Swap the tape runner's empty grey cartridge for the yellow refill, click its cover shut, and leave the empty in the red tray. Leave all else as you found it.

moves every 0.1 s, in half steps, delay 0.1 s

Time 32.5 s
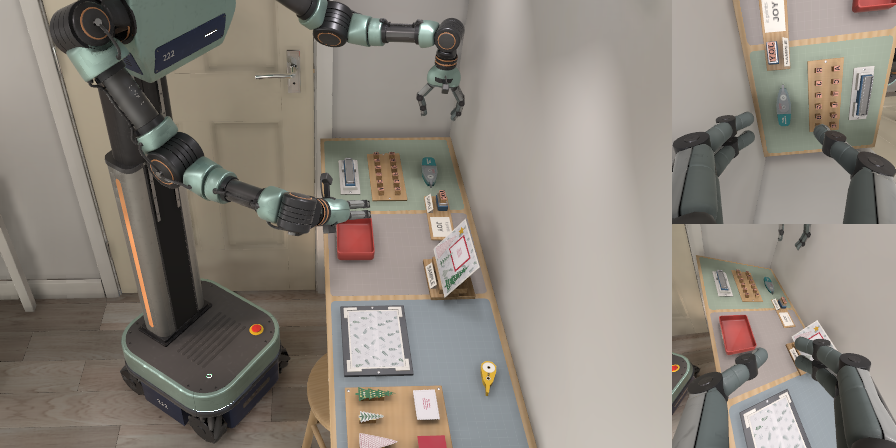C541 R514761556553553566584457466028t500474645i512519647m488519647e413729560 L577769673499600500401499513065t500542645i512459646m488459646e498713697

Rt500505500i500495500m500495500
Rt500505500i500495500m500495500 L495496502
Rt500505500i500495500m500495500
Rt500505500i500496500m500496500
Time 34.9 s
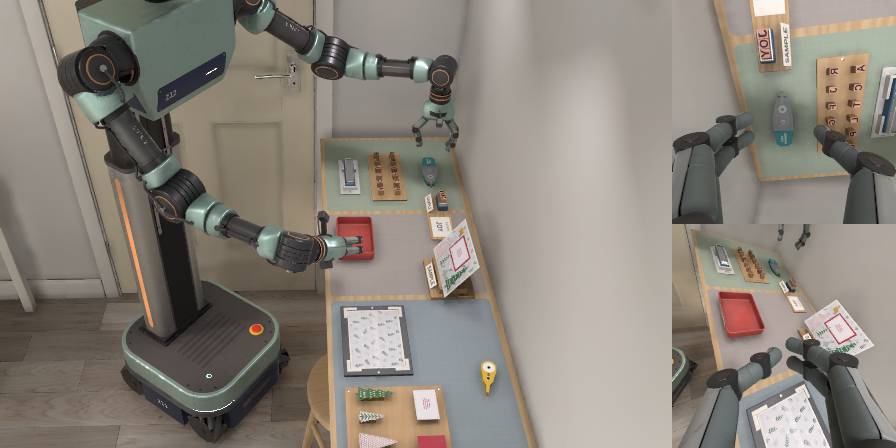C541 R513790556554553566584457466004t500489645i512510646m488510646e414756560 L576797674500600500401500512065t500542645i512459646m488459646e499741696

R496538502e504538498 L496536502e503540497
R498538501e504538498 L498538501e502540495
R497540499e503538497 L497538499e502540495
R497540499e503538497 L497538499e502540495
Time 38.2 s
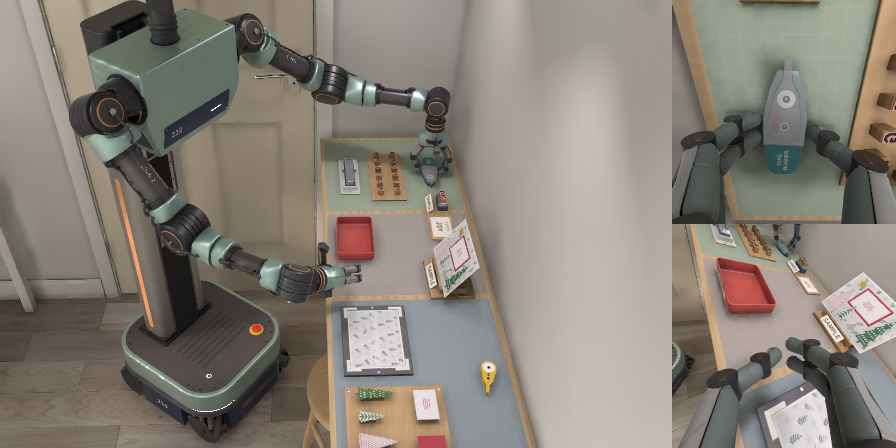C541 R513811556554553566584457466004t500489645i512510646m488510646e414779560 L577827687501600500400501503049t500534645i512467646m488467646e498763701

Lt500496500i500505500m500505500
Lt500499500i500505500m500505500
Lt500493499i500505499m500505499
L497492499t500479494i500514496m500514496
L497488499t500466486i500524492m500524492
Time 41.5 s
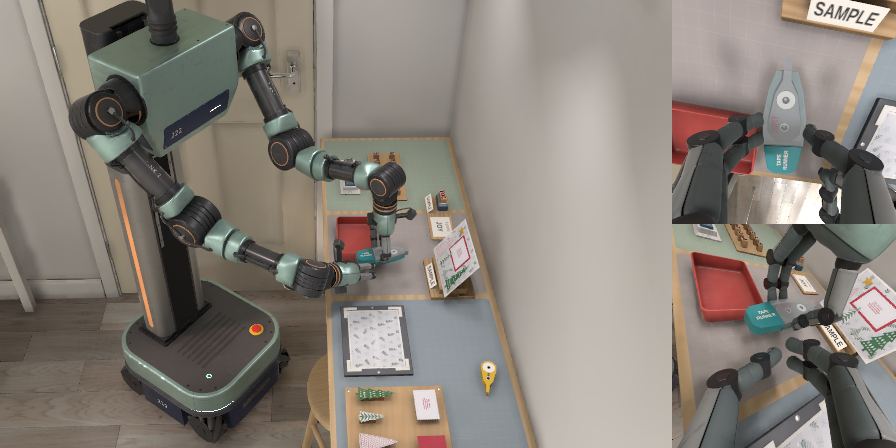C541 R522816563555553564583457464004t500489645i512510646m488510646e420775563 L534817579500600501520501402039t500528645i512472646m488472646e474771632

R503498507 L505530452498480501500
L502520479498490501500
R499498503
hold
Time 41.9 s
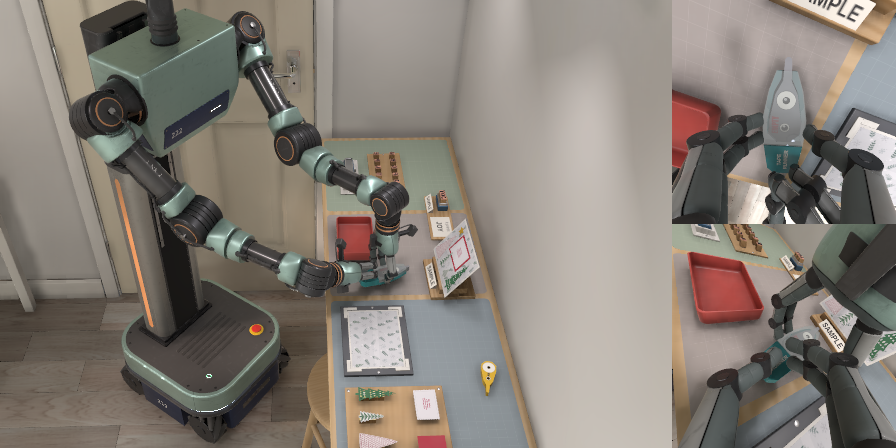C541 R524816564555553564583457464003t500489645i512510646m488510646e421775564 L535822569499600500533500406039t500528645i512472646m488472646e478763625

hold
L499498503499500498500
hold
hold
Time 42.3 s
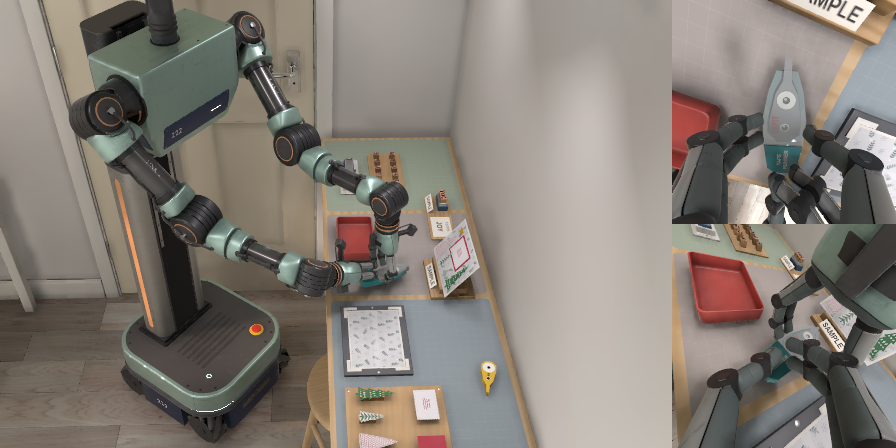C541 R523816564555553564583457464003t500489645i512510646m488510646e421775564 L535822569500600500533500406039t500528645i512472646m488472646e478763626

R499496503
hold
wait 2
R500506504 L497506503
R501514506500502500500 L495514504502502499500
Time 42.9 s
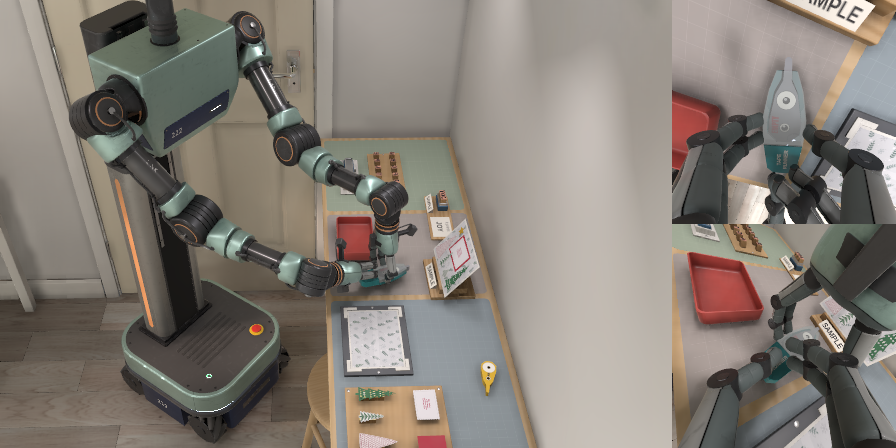C541 R524816564555553564583457464003t500489645i512510646m488510646e421775564 L535822569500600499533499406039t500528645i512472646m488472646e478763626

R501518506 L495520504
R502518505 L495518504
R502516505 L497514503
R502516505 L498508501
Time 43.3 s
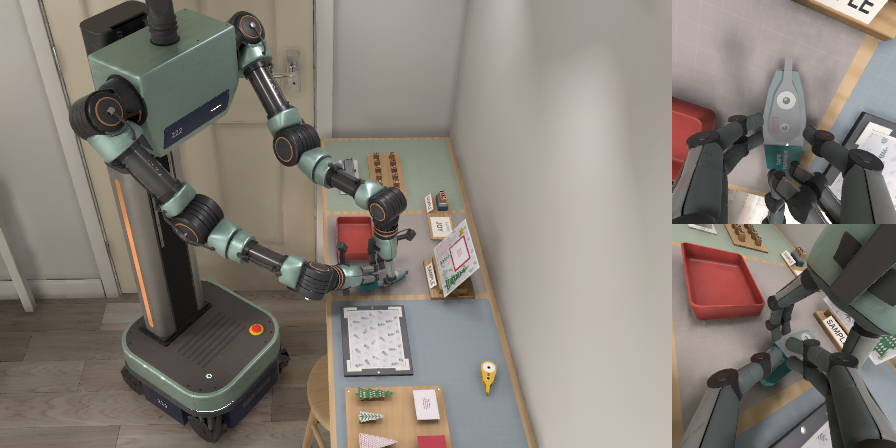C541 R524820565556553564583457463003t500489645i512510646m488510646e422774564 L534826570501600500532500405039t500528645i512472646m488472646e478764626

R500516504
R499514503
R498516501
R498516501499500498500
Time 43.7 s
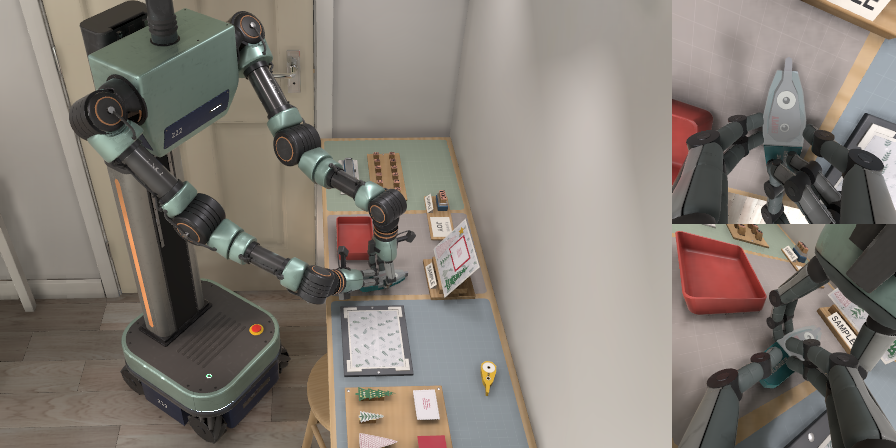C541 R525824566556553564583457463002t500490645i512510646m488510646e423773562 L534827569500600500532500405039t500528645i512472646m488472646e478763626

R496520500
R496524500t500497501
R496526500t500496502 L498490501
R496528500m500500501 L498484501
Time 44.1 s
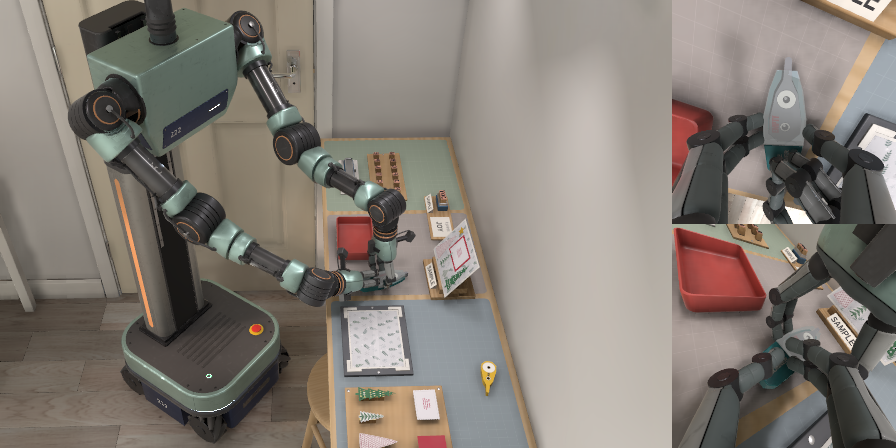C541 R525825566557551564582455464001t500492644i512510646m488510646e424772561 L534826570501600500533500405039t500528645i512472646m488472646e478763626

R496530500 L500484500
Rt500494503 L502486499
Rt500493503m500499502 L504486498
L504486498
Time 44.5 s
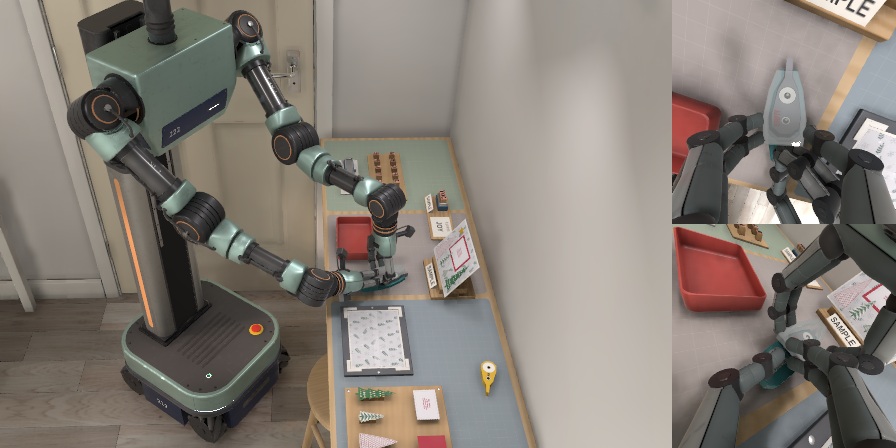C541 R525825566557551564581455464001t500492644i512510646m488510646e424772561 L534823570501600500533500405039t500528645i512472646m488472646e478763626

Rt500492504 L504490498
hold
Rt500492504
hold
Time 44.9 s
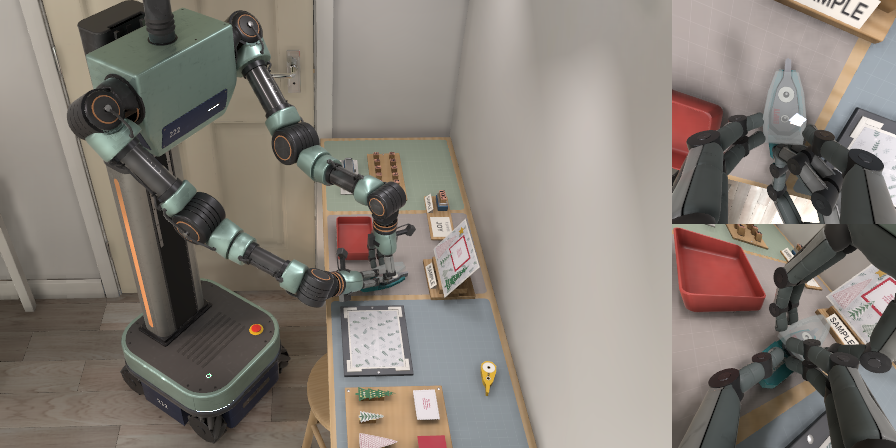C541 R525825566557551564581455463001t500491645i512510646m488509647e424772561 L534822570501600500532500405039t500528645i512472646m488472647e478763626

R495528502t500491503 L503494503
R495510502t500490503m500501501 L508486514
R494488501i500500501 L512478527
R488462492t500490503 L515468544501500502500
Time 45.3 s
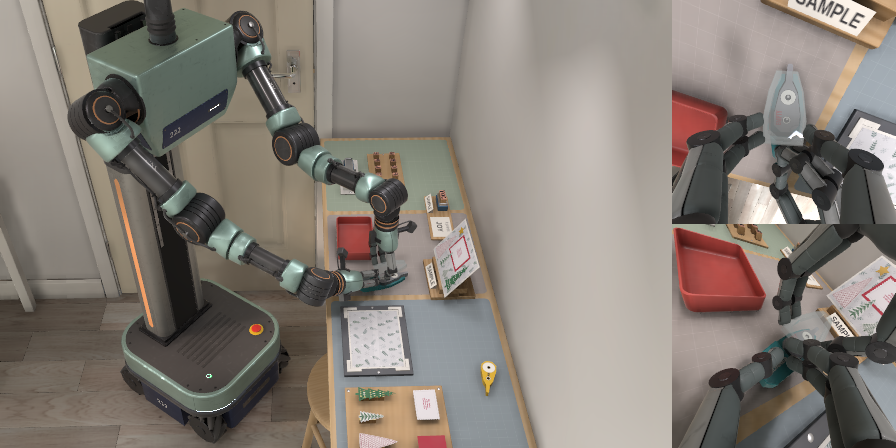C541 R525824565556552564582456463005t500488646i512510646m488510648e423773562 L536819572501600500533500405039t500528645i512472646m488472647e478765627

R479442483t500492502 L514462555
R474448476500500500500t500503499m500500499 L511466550
R476464476t500506498 L508476538
R486482484t500507498 L504486520
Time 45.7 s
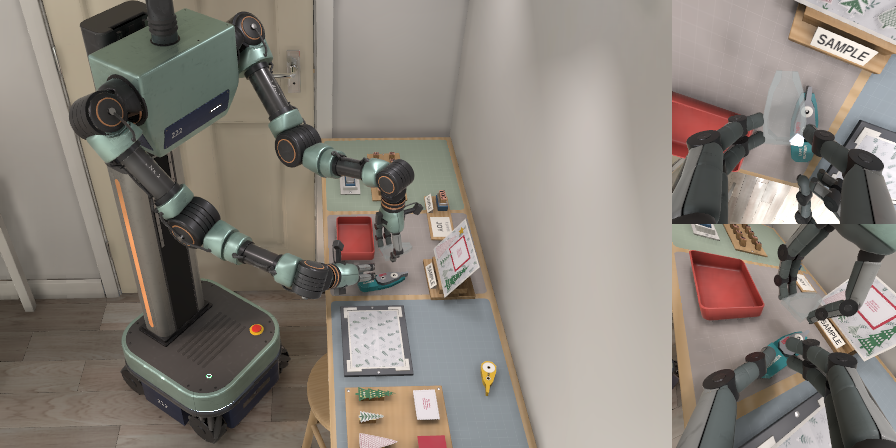C541 R521815561556553564582457463009t500483647i512510647m488510647e419776563 L539813581500600500532500405039t500528645i512472646m488472647e478768631

R496496495
R500498500 L501500502
hold
hold
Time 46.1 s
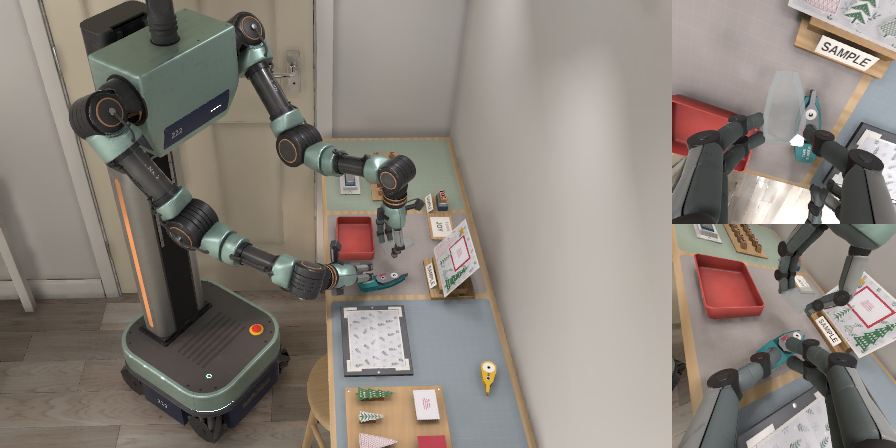C541 R521813560556553564582457463004t500489646i512510647m488510647e418776562 L540812583500600501532501405039t500528645i512472646m488472647e479769633

hold
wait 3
Ri500501500 L497498503
Rt500491503i500509503m500509503
Rt500470506i500530505m500530506
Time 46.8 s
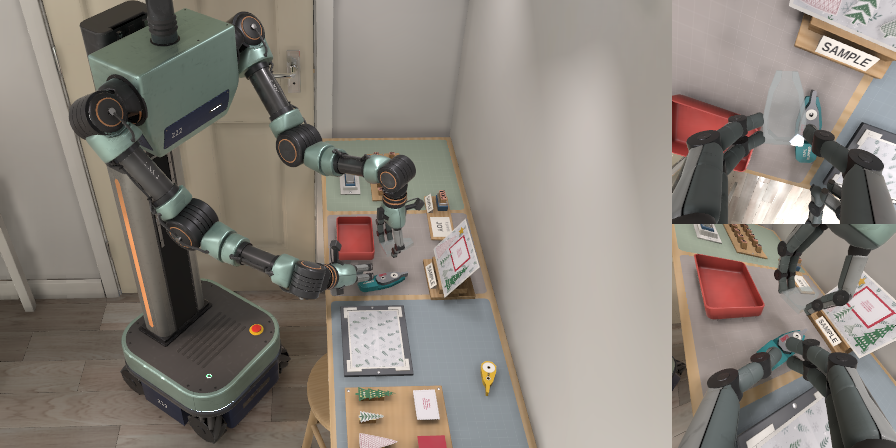C541 R521813560556553564582457463008t500487647i512512648m488512647e418776562 L539812583500600501532501405039t500528645i512472646m488472647e479769633

Rt500453503i500550502m500549503
Rt500448497i500553497m500549498
Rt500464494i500537494m500537494
Rt500481495
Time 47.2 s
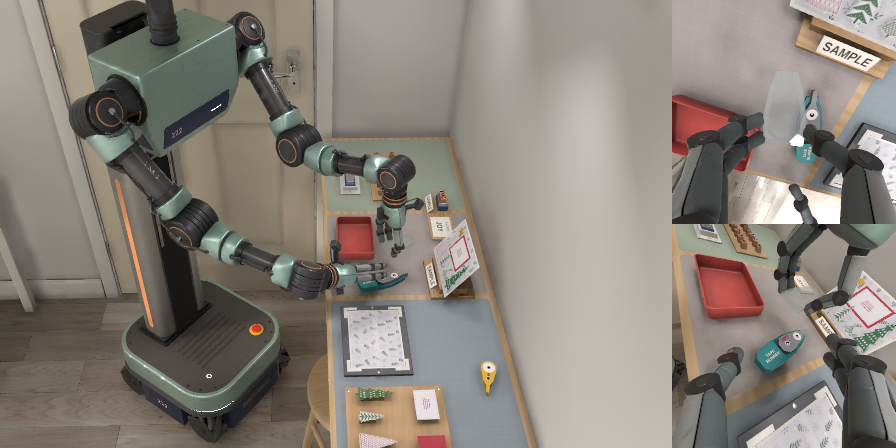C541 R521813560556553564582457463107t500437650i512563650m488560651e418776562 L539812583500600501532501405039t500528645i512472646m488472647e479769633

Rt500493497
Rt500497499
R495498498498500501500t500503499i500497499m500497499
R474500481488496503500t500512500i500488500m500489500
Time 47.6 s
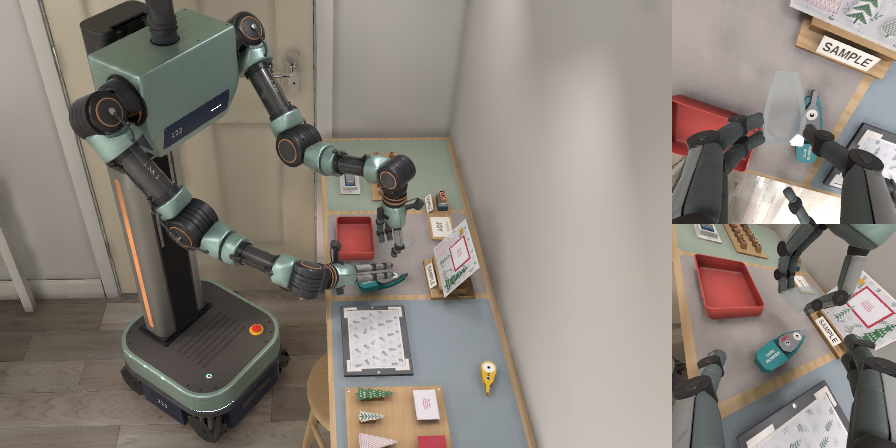C541 R521813560556553564582457463126t500425646i512573647m488573647e418776562 L539812583500600501532501405039t500528645i512472646m488472647e479769633

R452504462476492504500t500512500i500488500m500489500
R429508444466486506500t500510500i500488500m500489500
R414510429458482510500t500507500i500489500m500490500
R406510421456478513500t500505500i500489500m500489500
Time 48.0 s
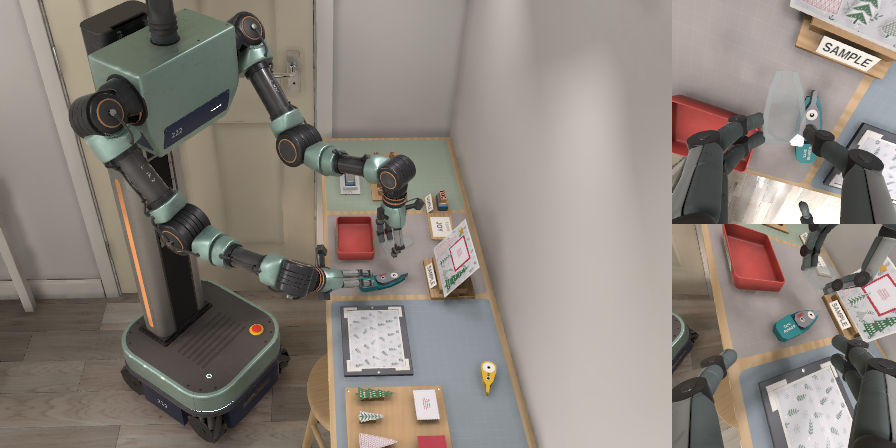C541 R509815550549567555587454479102t500439646i512558647m488559647e414779561 L539812583500600501532501405039t500528645i512472646m488472647e479769633

R403512419454476514500t500505500i500489500m500489500 Lm500529489
R403512419455474516500t500506499i500489496m500489499
R402512421456472519500t500507499i500488492m500489494
R401514419457470521500t500508499i500487486m500488489
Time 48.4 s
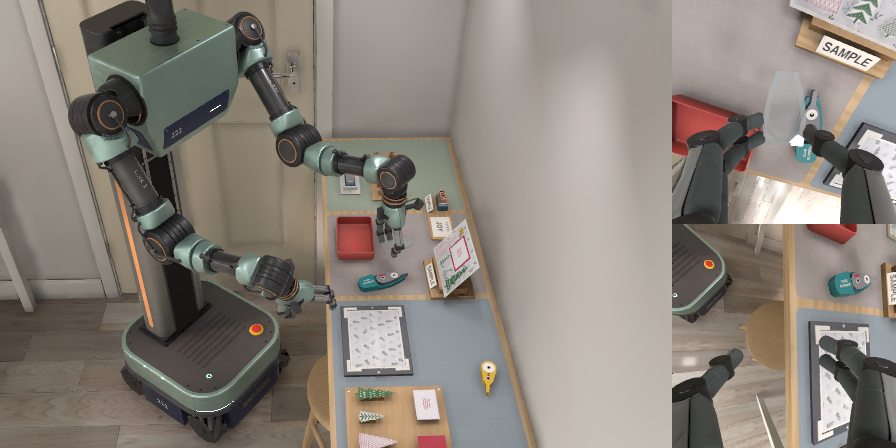C541 R484819529529590533593465514078t500448645i512541643m488543645e403783555 L539812583500600501532501405039t500528645i512472646m488472646e479769633

R403514420460470522500t500509498i500488488m500488486
R403514420460470524500t500509494i500491492m500489489
R410512426464472523500t500509491i500497497m500497494
R428510442471478519500t500511488i500498499m500497498
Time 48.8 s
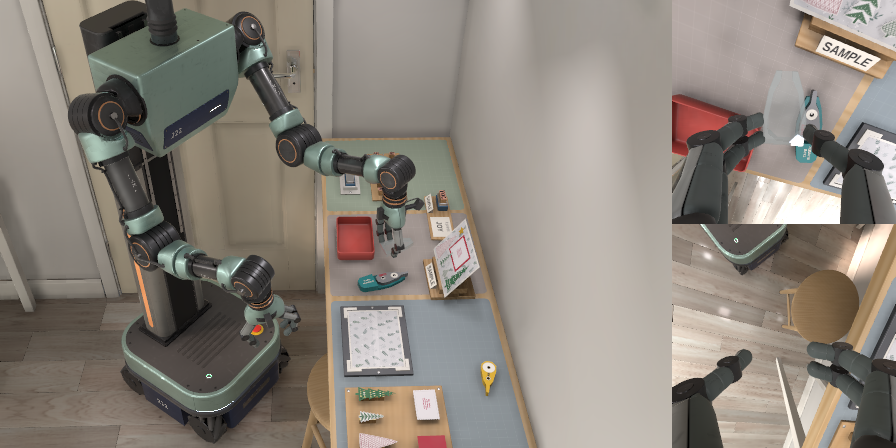C541 R465822513510599512591486539055t500458642i512529631m488530632e397784552 L539812583500600501532501405039t500528645i512472646m488472646e479769633

R449506459480484515500t500511490i500498500m500498500
R473504479489490509500t500509495i500498499m500498499
R490500493t500506502i500492497m500492497
Rt500496502i500499500m500499500
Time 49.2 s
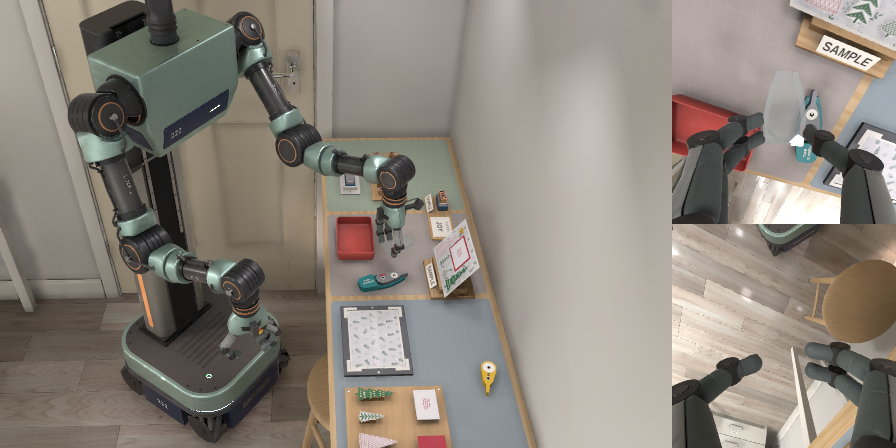C541 R455824505500600500587500550040t500470631i512527630m488528630e393785550 L539812583500600501532501405039t500528645i512472646m488472646e479769633

Rt500498498i500501501
Rt500501496
hold
R502498504t500502499i500501500
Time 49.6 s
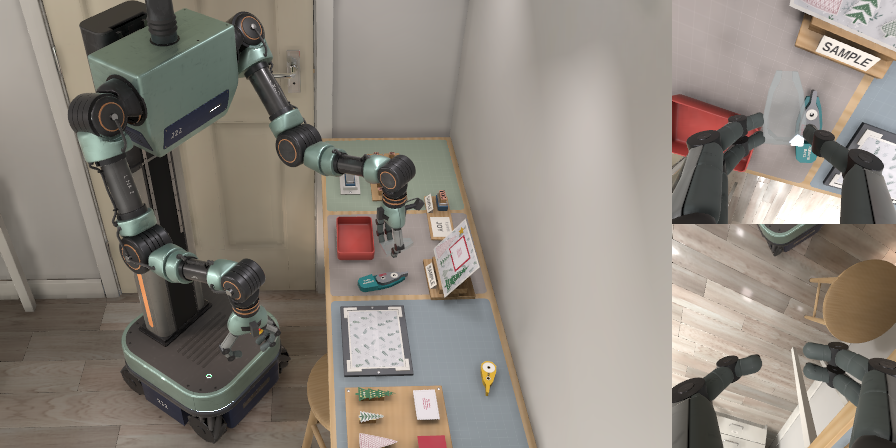C541 R455824505500600500587500549039t500471629i512527631m488527631e393785550 L539812583500600501532501405039t500528645i512472646m488472646e479769633

hold
hold
hold
B500499502
B500496507
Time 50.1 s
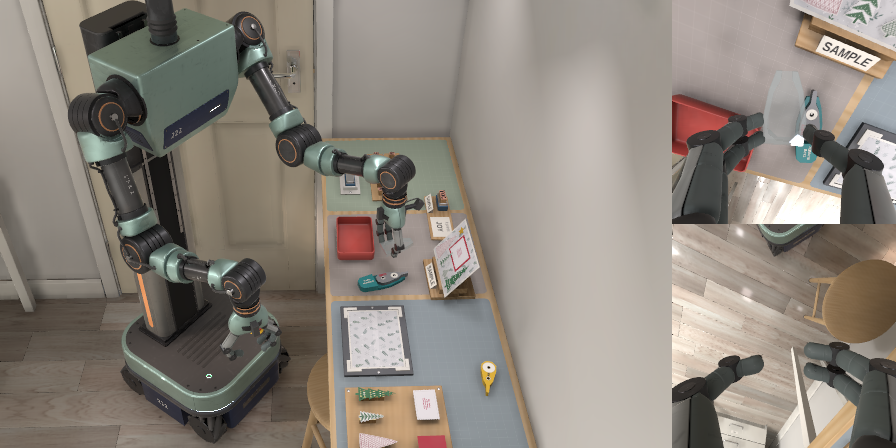C541 R456824505500600500587500549039t500471629i512527631m488527631e393785550 L539812583500600501532501405039t500528645i512472646m488472646e479769633

B500492514
B500487521
B499483529
B499479536
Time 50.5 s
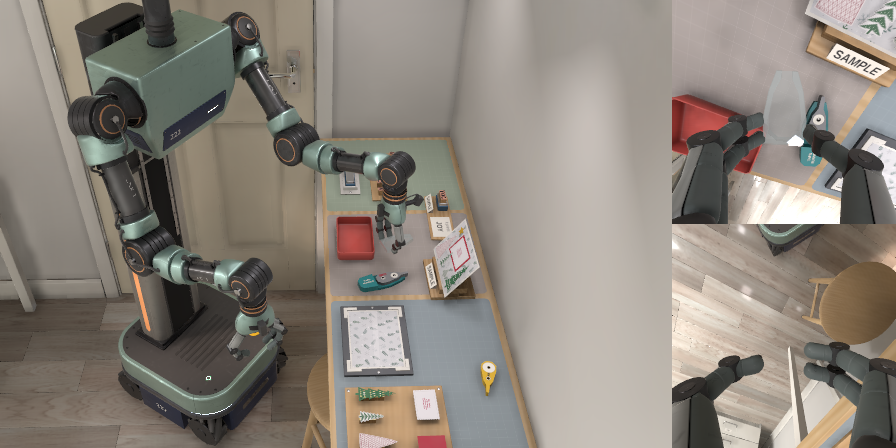C541 R461824505500600500584500555039t500471629i512527631m488527631e395785546 L540812589500600501539501408039t500528645i512472646m488472646e476769634

B500476542
L498498501 B500472549
B500469554
B500466559
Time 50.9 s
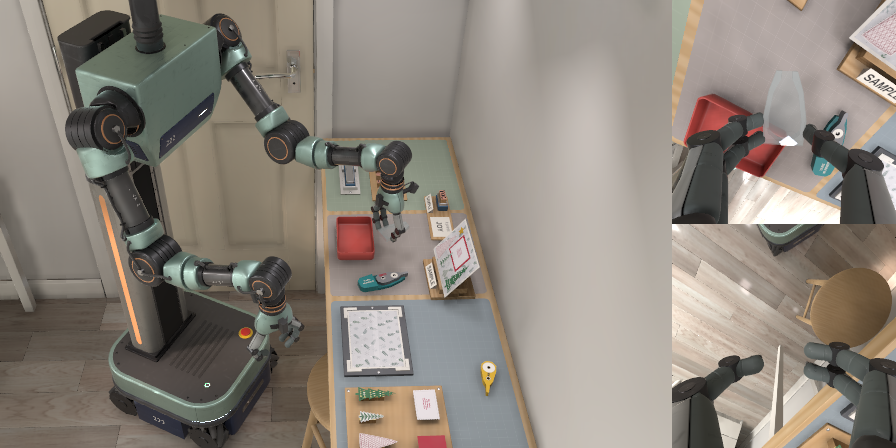C541 R471824507500600500576500565039t500471629i512527631m488527631e400785540 L539812599500600501550501413039t500528645i512472646m488472646e471769636

B500462565
B500460569
B501457574
B501455578
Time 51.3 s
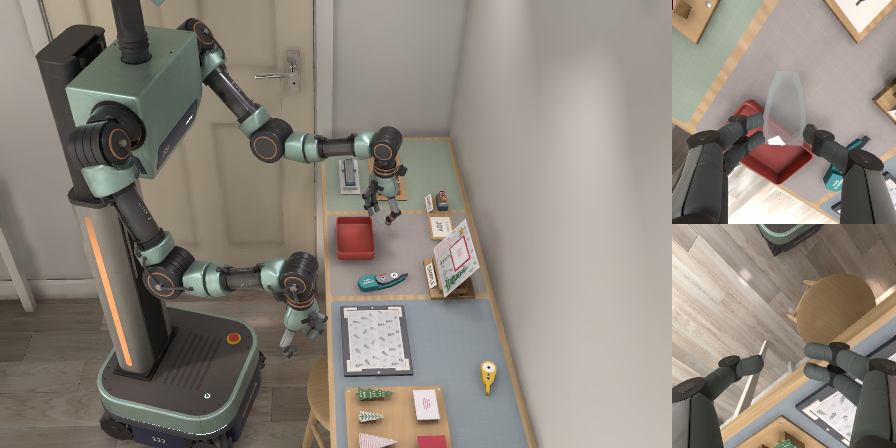C541 R487824511500600500561500579039t500471629i512527631m488527631e410785530 L534812615500600500566500425039t500528645i512472646m488472646e461769638

B501454580
B501455579
B501454581
B501452583
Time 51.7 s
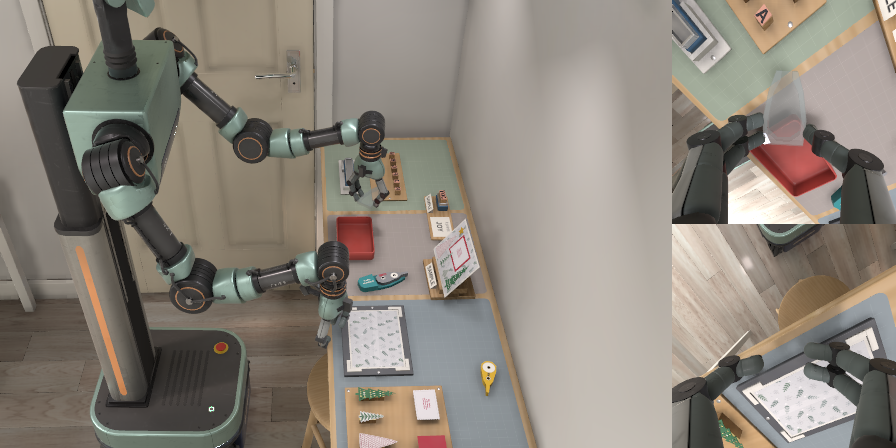C541 R506824522500600500537500593039t500471629i512527631m488527631e429785519 L523812635500600500584501446039t500528645i512472646m488472646e445769637

B501452582
B501454580
B501455579
B501455578
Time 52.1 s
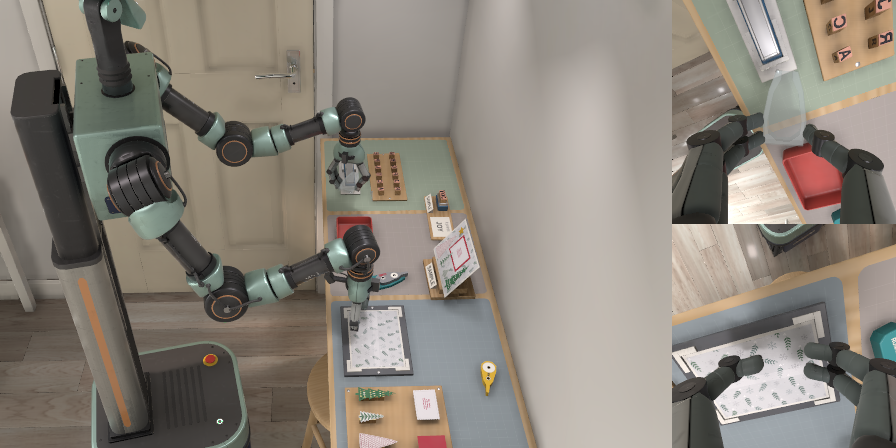C541 R519824534500600500516500599039t500471629i512527631m488527631e442785514 L511812648500600501594501466039t500528645i512472646m488472646e436769634

B501456576
B501460570
B500462566
B500464563
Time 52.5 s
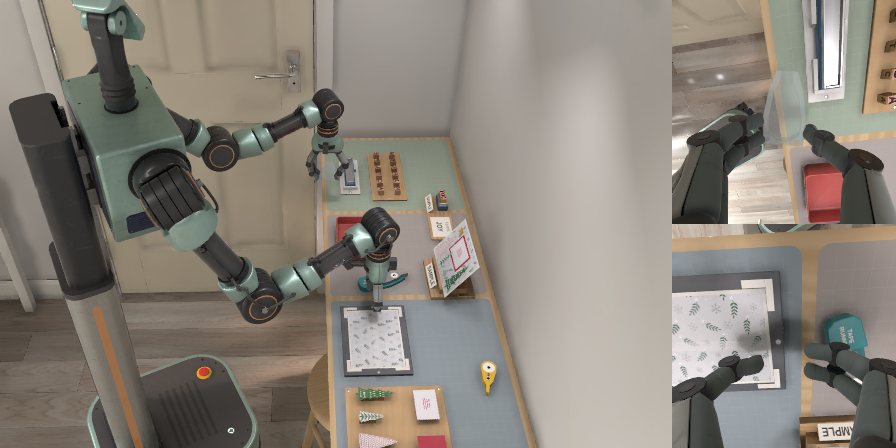C541 R531824552500600500491500600039t500471629i512527631m488527631e463785513 L494812660499600500600501491039t500528645i512472646m488472646e424769626

B500468556
Lt500466486m500530488 B500471551
B500473546
B500477539
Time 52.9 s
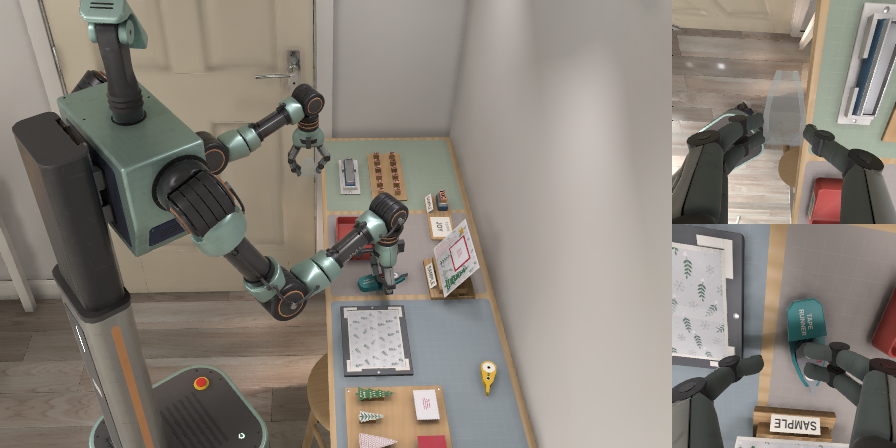C541 R535824564500600500475500597039t500471629i512527631m488527631e475785515 L482812665499600500600501507039t500528645i512472646m488472646e418769620

B499482531
B499486525
B500490519
B500494510
